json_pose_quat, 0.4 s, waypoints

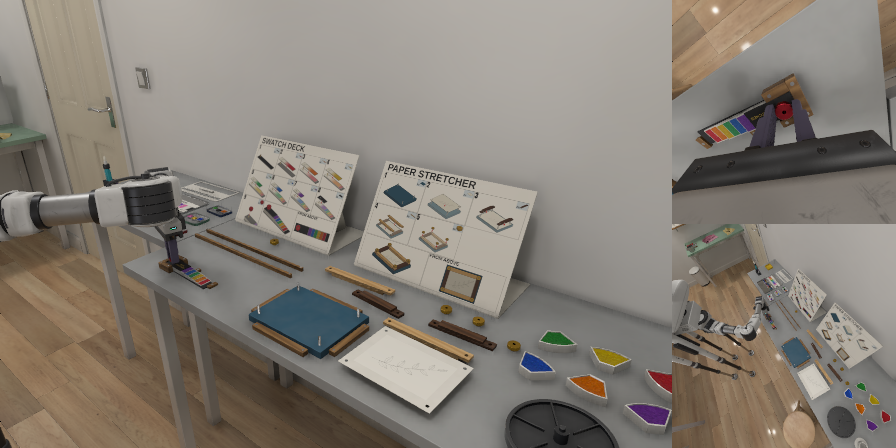R 644 184 35, 0 1 -100, -7 100 1, 24. Base. Camera 428 -1149 680, 44 80 -41, 87 -50 -3
{"arm": {"position": [0.644, 0.184, 0.035], "rotation": [0.001, 0.034, -0.999, -0.003], "gripper": 0.024}, "base": [0.000, 0.000, 0.000]}

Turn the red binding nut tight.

{"arm": {"position": [0.644, 0.185, 0.036], "rotation": [0.000, -0.424, -0.906, 0.001], "gripper": 0.000}}
